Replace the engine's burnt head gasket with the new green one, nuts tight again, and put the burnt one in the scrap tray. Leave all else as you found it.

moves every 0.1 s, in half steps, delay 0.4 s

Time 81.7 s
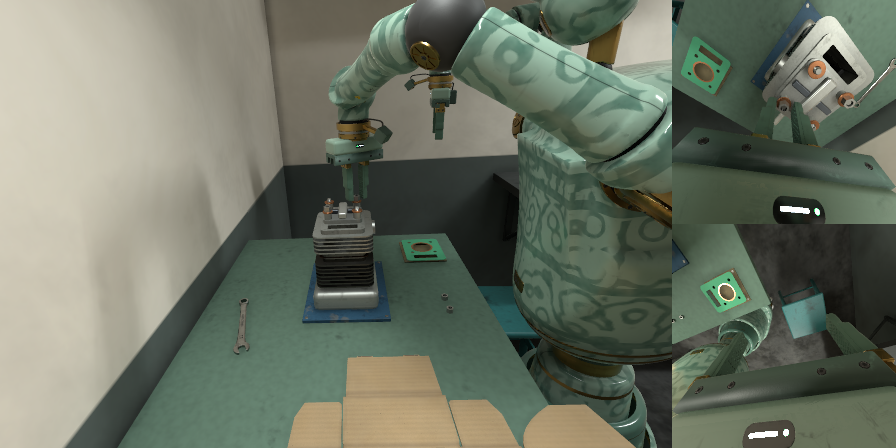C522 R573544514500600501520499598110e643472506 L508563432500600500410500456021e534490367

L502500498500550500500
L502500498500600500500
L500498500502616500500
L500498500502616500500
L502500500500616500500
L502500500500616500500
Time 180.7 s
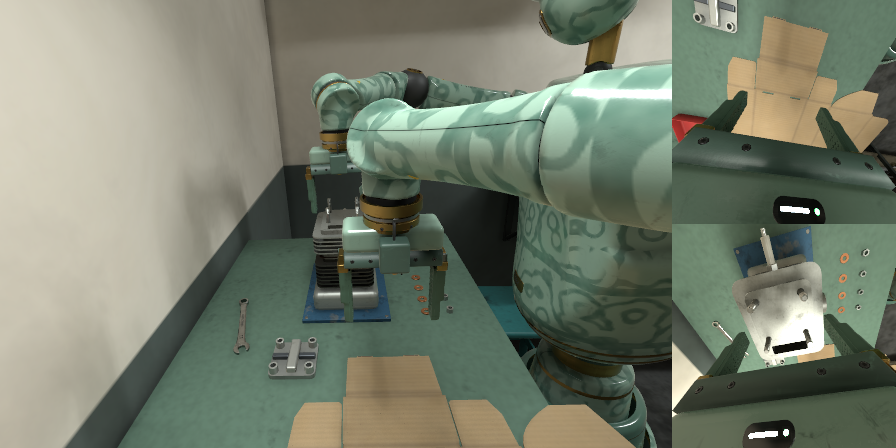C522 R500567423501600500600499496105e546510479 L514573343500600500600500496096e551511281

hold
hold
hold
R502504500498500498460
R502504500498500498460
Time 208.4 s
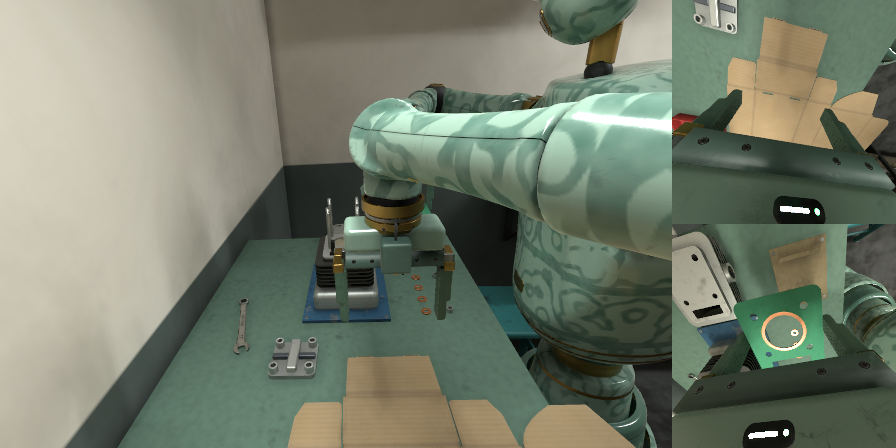C522 R538576456501600500600499495099e570518520 L515573343500600500600500496110e551515280

R431462445
R422480440
R418492435
R418498435
R429504445
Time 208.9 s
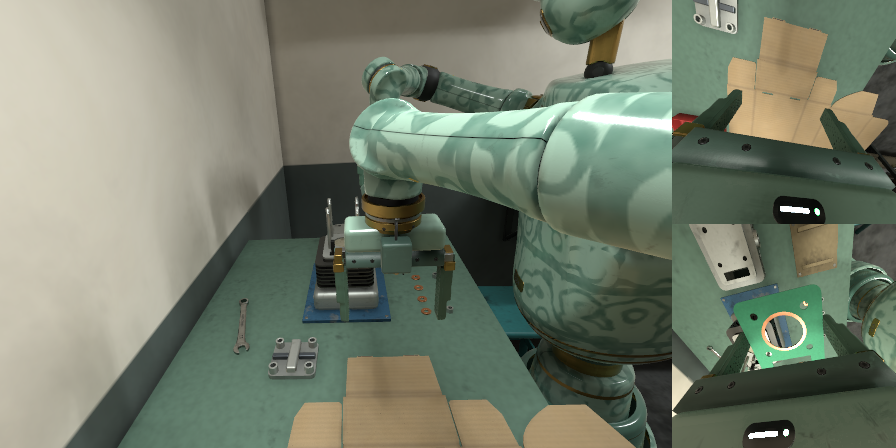C522 R522557443501600500600499495099e559506504 L515573343500600500600500496110e551515280

R446512458
R466520476
R487524493
R498524500
R500516502
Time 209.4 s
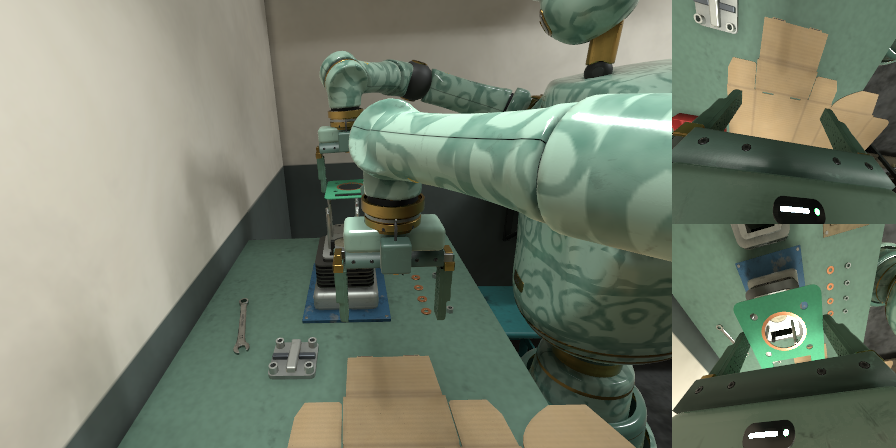C522 R502557427501600500600499495099e548506482 L515573343500600500600500496110e551515280

R502510500
R502504500
hold
hold
hold
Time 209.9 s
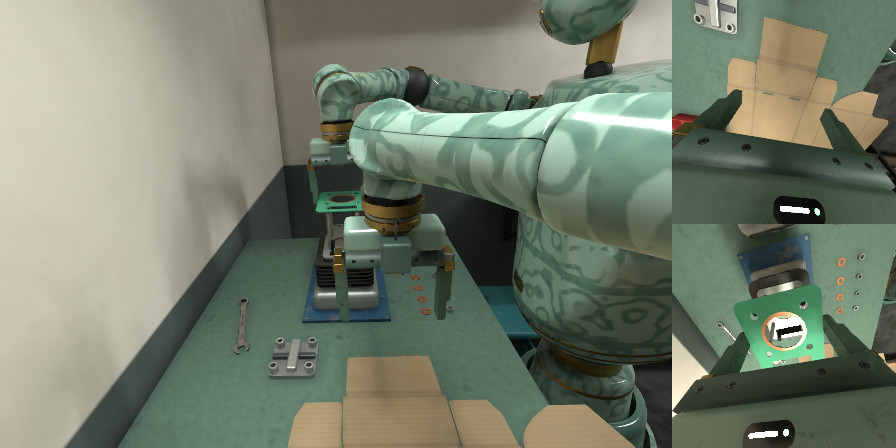C522 R500562426500600500600500495099e547509481 L515573343500600500600500496110e551515280

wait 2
R500500500
R500504500
R502508500
R502510500
R500508500
R500504500
hold
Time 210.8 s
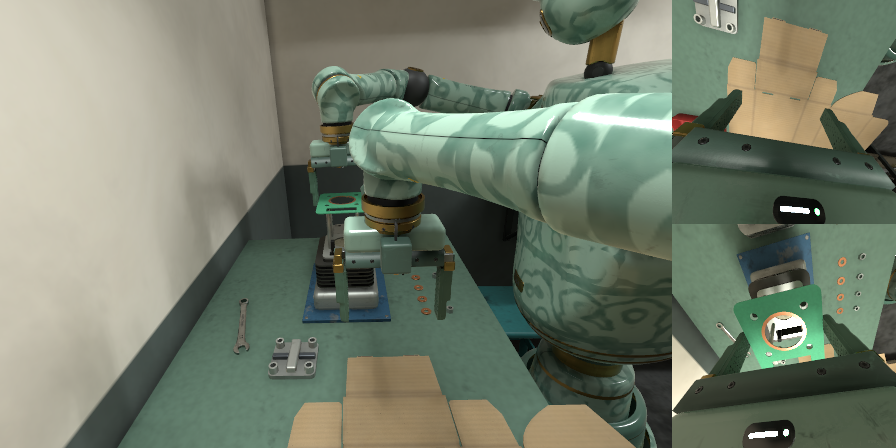C522 R500563426500600500600500495099e546510481 L515573343500600500600500496110e551515280

R502500500
hold
hold
hold
R502500500
R502502500
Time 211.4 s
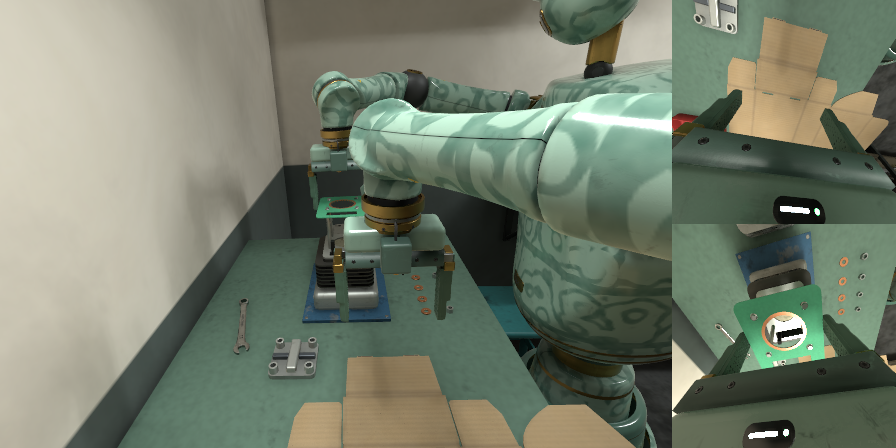C522 R500565426500600500600500495099e546511481 L515573343500600500600500496110e551515280

R502504500
R500508500
R500512500
R502510500
R502506500
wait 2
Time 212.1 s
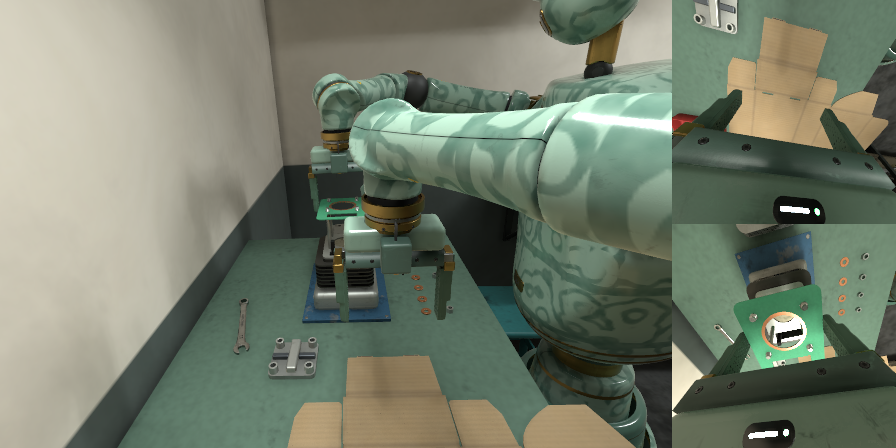C522 R500567426500600500600500495099e546512482 L515573343500600500600500496110e551515280

R500500500
hold
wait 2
R502510500
R502522500
R502534500
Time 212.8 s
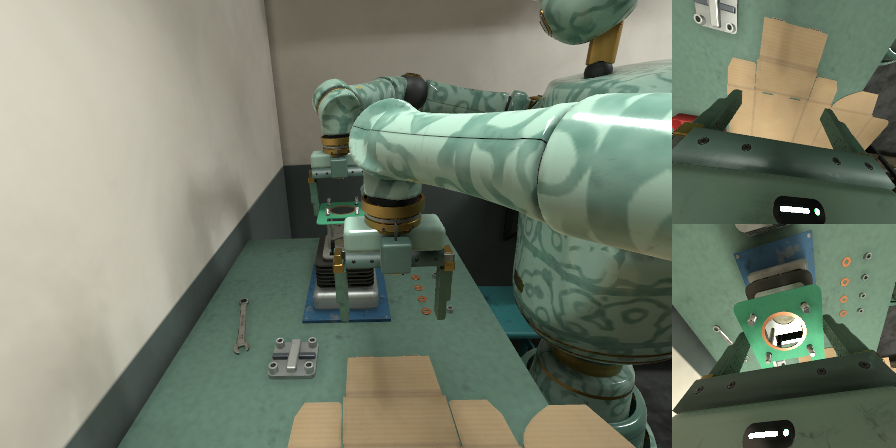C522 R500568426500600500600500495099e546512482 L515573343500600500600500496110e551515280

R502544500
R500548500
R500548500
R500542498
R502534500
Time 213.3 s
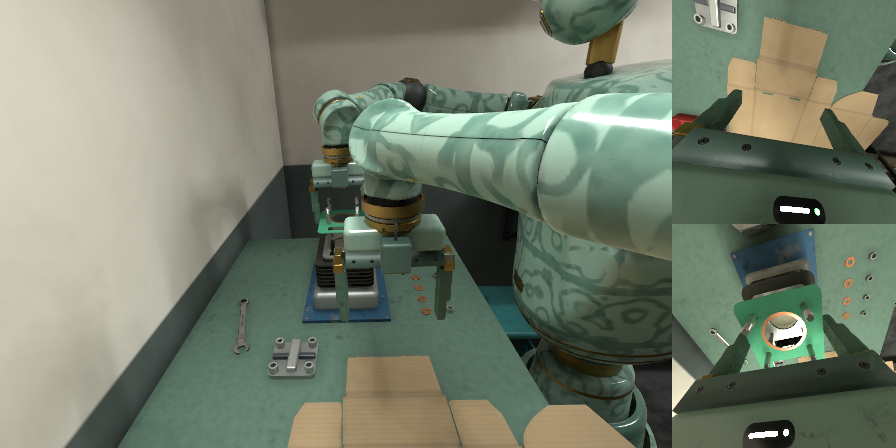C522 R500576426500600500600500495099e545517482 L515573343500600500600500496110e551515280

R502522500
R502512500
hold
hold
hold
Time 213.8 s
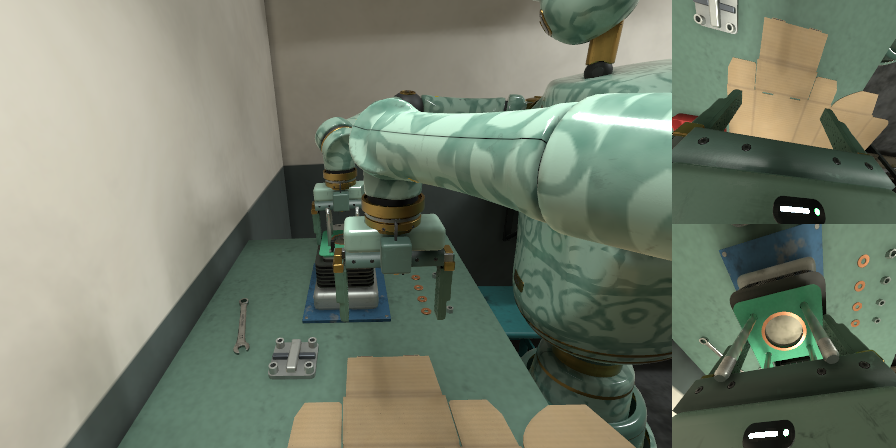C522 R500586426500600500600500495099e544523483 L515573343500600500600500496110e551515280

R500502500500500500511
hold
hold
hold
hold
hold
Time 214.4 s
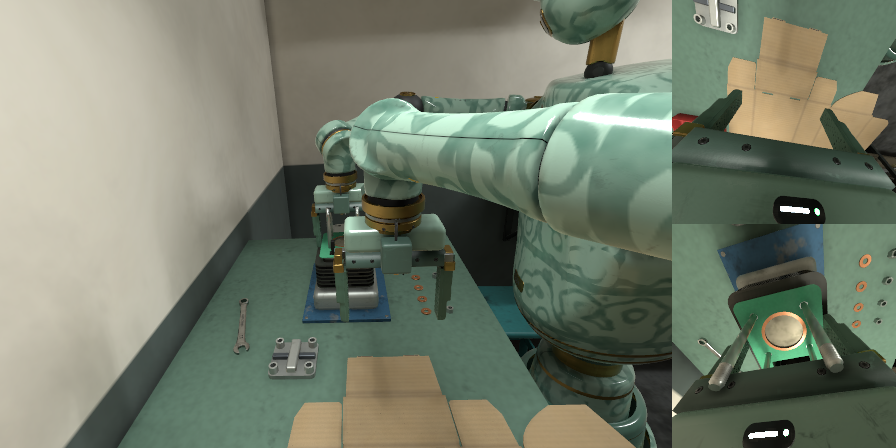C522 R500587426500600500600500495110e544523482 L515573343500600500600500496110e551515280

hold
R502492500
R502482500
R500470500
R500460500
R502454500
R502452500
R502452500
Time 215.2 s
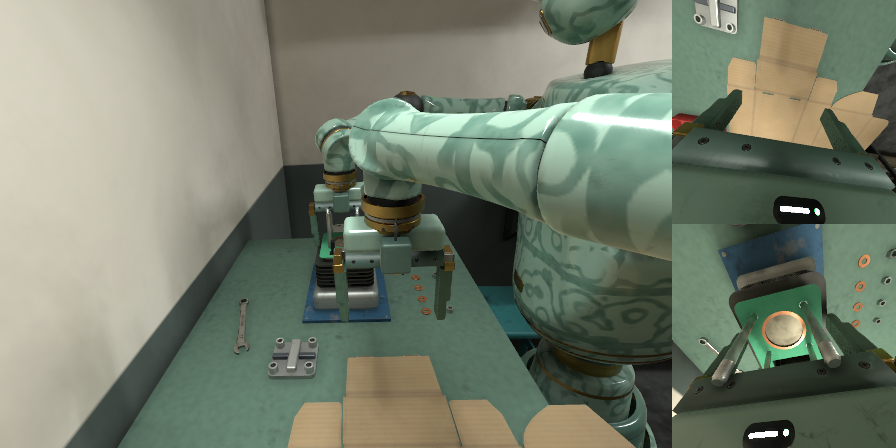C522 R500585426500600500600500495110e544521482 L515573343500600500600500496110e551515280

R500452500
R500452500
R502452500
R503452506
R502454516
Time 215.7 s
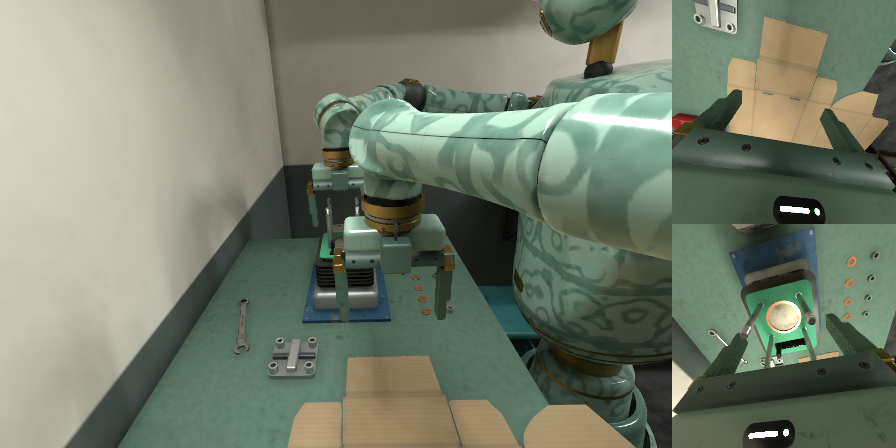C522 R500573426500600500600500495110e545515482 L515573343500600500600500496110e551515280

R504464541
R506480565
R508508581
R507532587500500500496
R508554583
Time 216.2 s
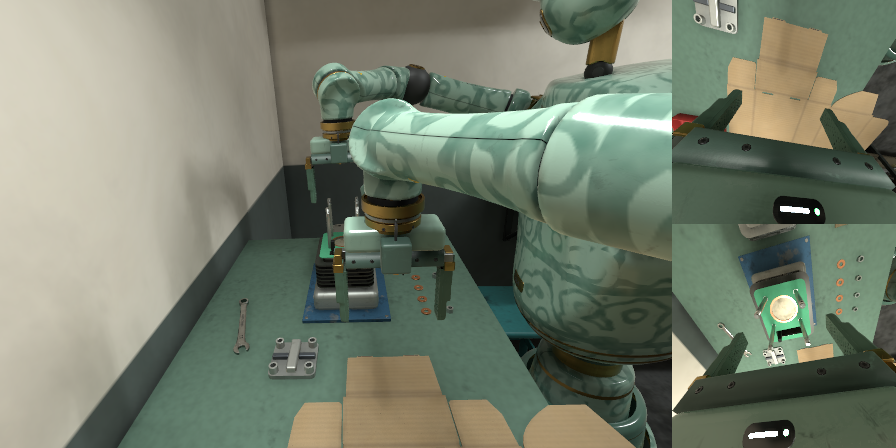C522 R500560427500600500600500495110e548507482 L515573343500600501600500496110e551515280

R508566577
R509570575
R508570577
R506570577500502500500
R507570573
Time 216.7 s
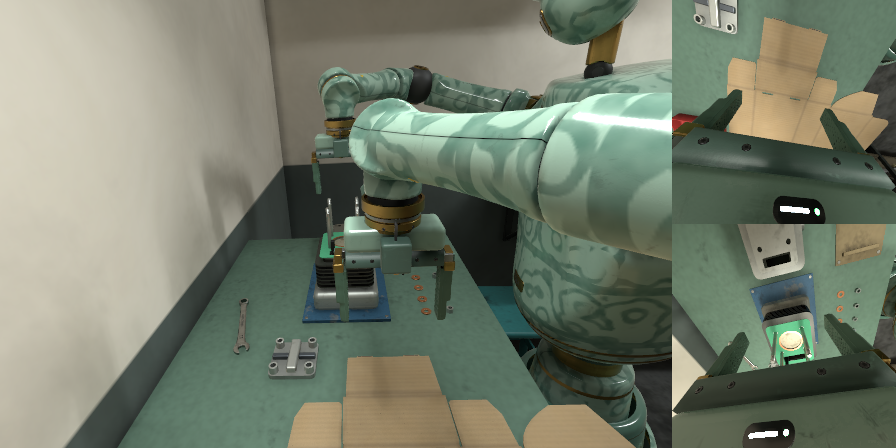C522 R502565449500600500600500495106e554509499 L515573343500600501600500496110e551515280

R507566567
R506558557
R504542537
R502524516
R501510506
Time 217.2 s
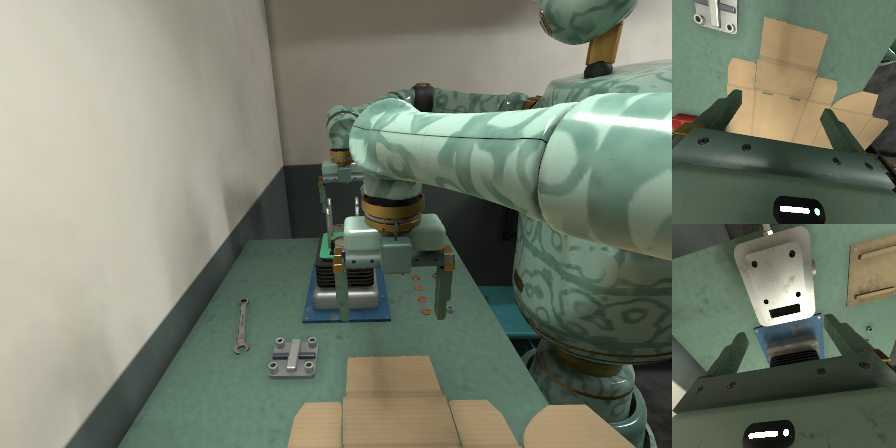C522 R503587472501600500600499495106e562522514 L515573343500600501600500496110e551515280

hold
hold
hold
hold
R500504500
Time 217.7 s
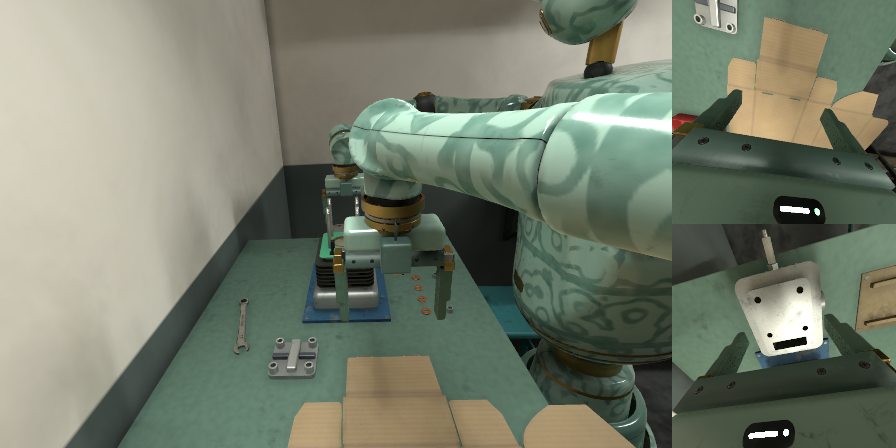C522 R504595479500600500600500495106e564526516 L515573343500600501600500496110e551515280

R502514500
R502524500500502500500
R502530500
R502528500
R502524500
R502518500
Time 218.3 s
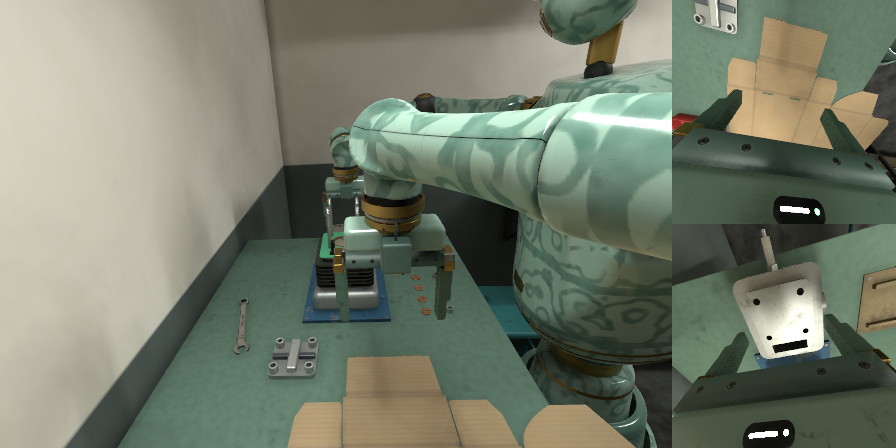C522 R504597479501600500600499494106e564526516 L515573343500600500600500496110e551515280

R502512500
hold
hold
hold
R500504500500500498460
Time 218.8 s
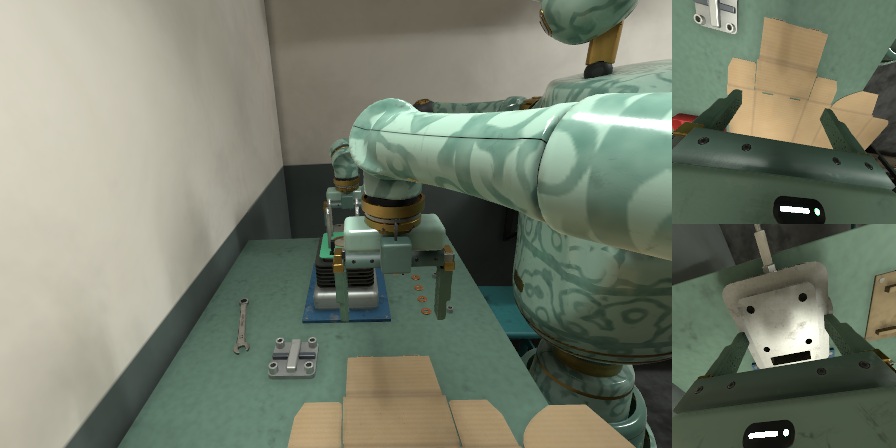C522 R504604479500600500600500494106e564530516 L515573343500600500600500496110e551515280

R500504500500500498460
R502504500498500498460
R502504500498500500490
R502504500498500498490
R502504500498500498490
R502500500
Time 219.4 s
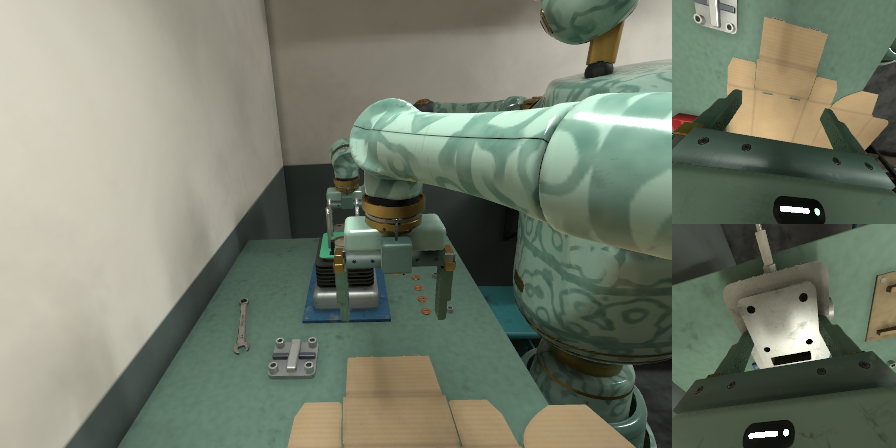C522 R504604479500600501600500494088e564530516 L515573343500600501600500496110e551515280

R502494500
R502484500
R502468500
R500454498
R501448494
R499434490
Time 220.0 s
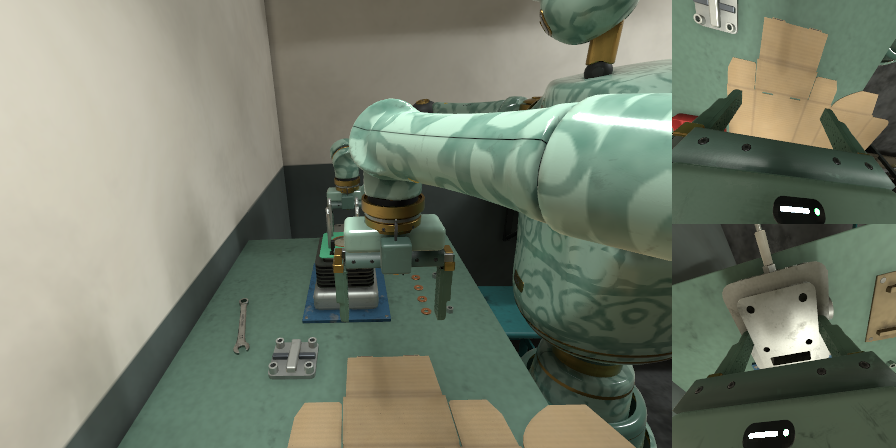C522 R504604479500600500600500494088e564530516 L515573343500600500600500496110e551515280

R498426482
R499420474
R499416468
R497412468502498502500
R499412468
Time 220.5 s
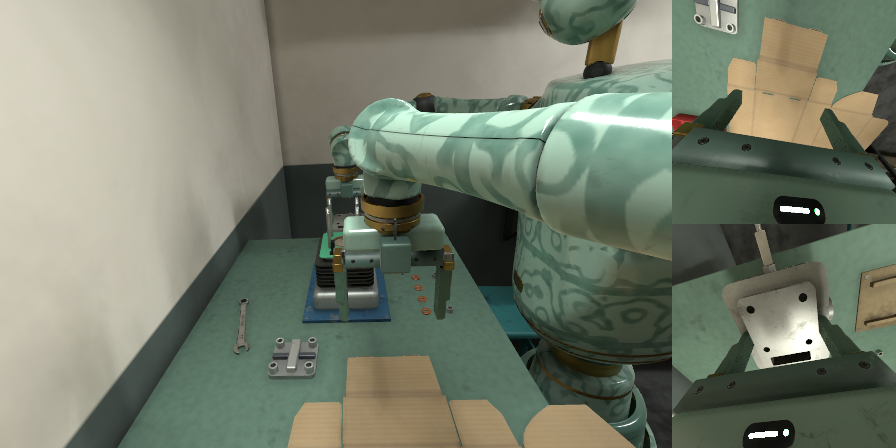C522 R504592478501600500600499494088e564523516 L515573343500600500600500496110e551515280

R499412466
R497414466
R497414466
R499414468
R500418464
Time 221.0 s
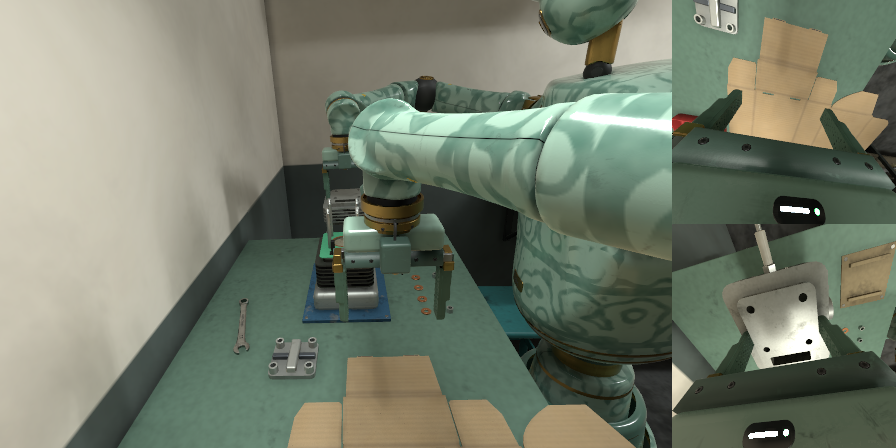C522 R504572470500600500600500495088e563514512 L515573343500600500600500496110e551515280

R498428456500498500500
R497446445
R495466431
R494482421
R494490417
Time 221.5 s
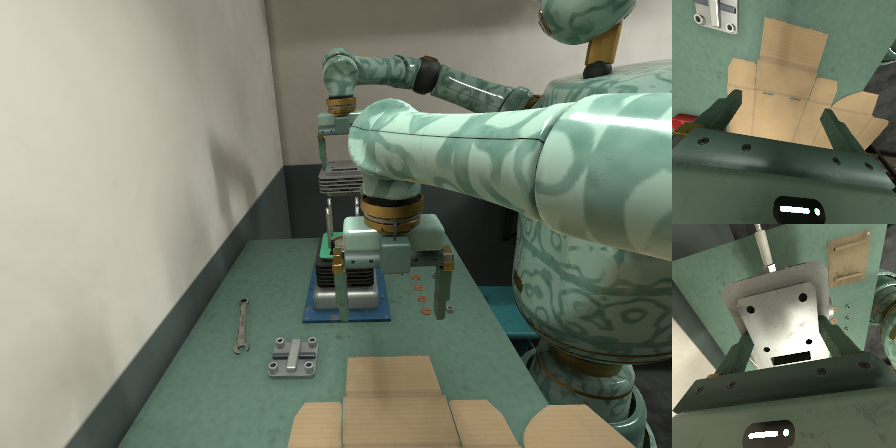C522 R503549459501600500600499494088e560500501 L515573343500600500600500496110e551515280

R496492415e472506443
R496492415e474506439
R495500427e480504444
R498506443
R499510466
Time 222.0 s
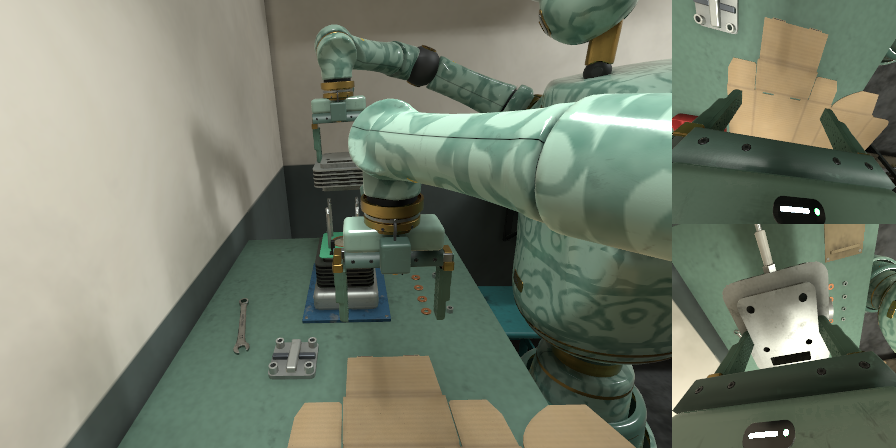C522 R501543439500600500600500495088e553498486 L515573343500600500600500496110e551515280

R501510486
R502504498
hold
hold
hold
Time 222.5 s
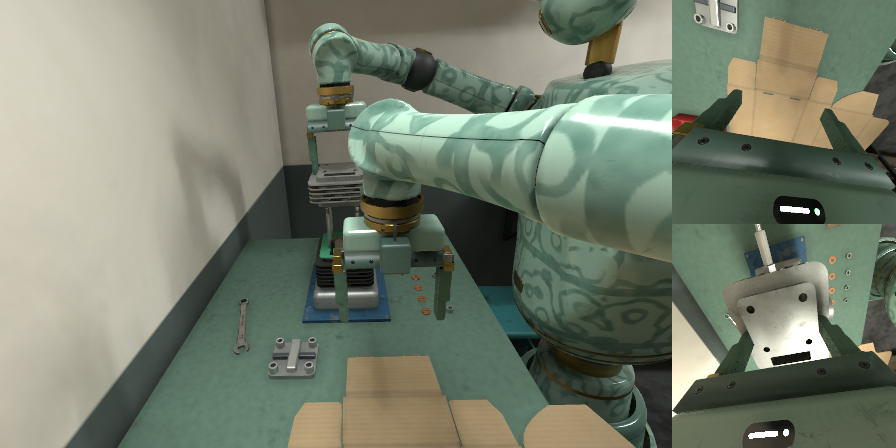C522 R500546423500600500600500495088e549500476 L515573343500600500600500496110e551515280

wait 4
R504492498
hold
R504490500
hold
hold
R504494500
R504494500500498500500
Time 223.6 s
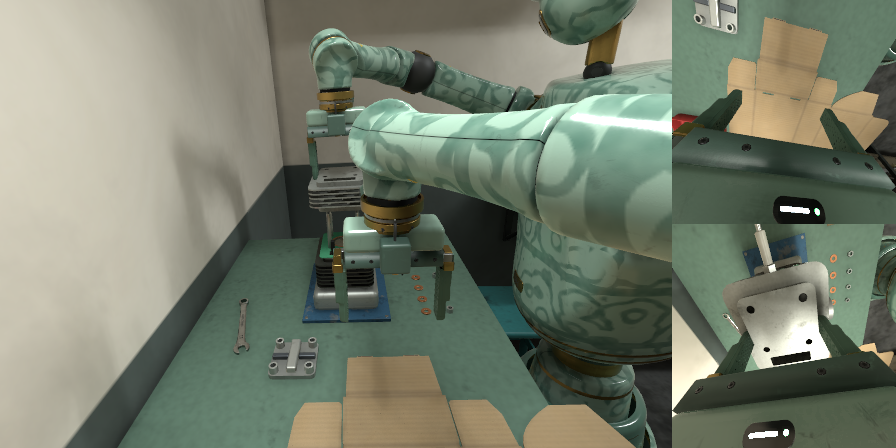C522 R500548423500600500600500495088e549500476 L515573343500600500600500496110e551515280

R502496500
R502498500
R504504500
R504506500
R504504500
R502500500
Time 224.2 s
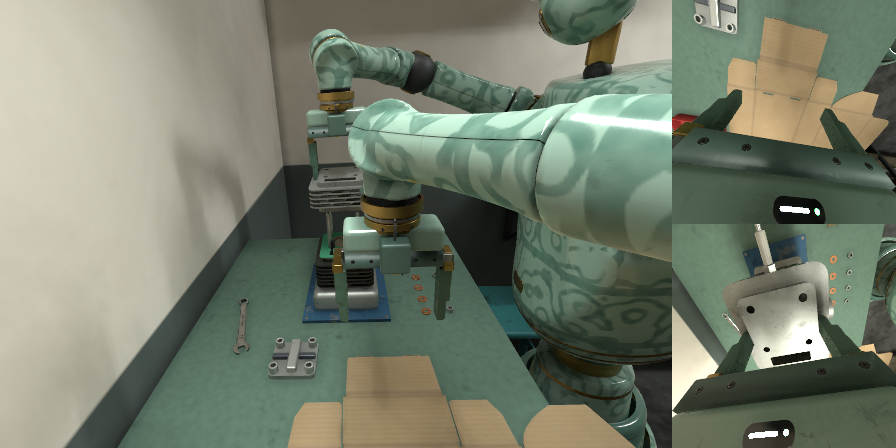C522 R500548423500600500600500496088e548501477 L515573343500600500600500496110e551515280

hold
hold
hold
hold
hold
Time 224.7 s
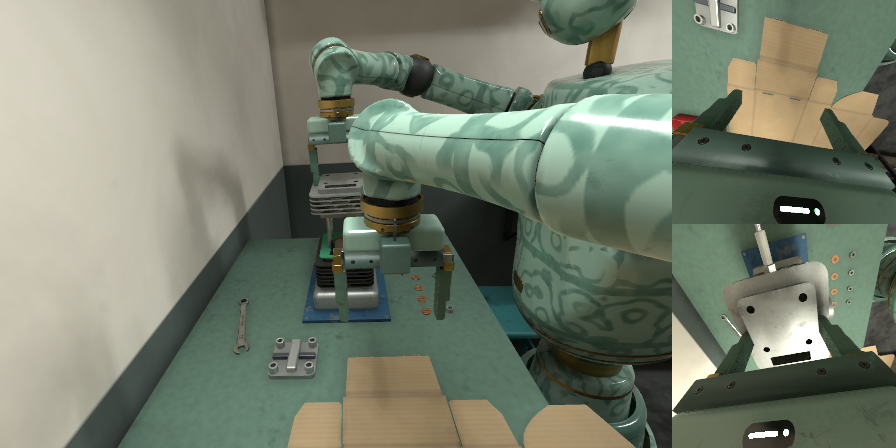C522 R500551423501600500600499496088e548503477 L515573343500600500600500496110e551515280

hold
R504494500
R502496500
R502498500
R502500498
R504504498
R504502500
R504500500
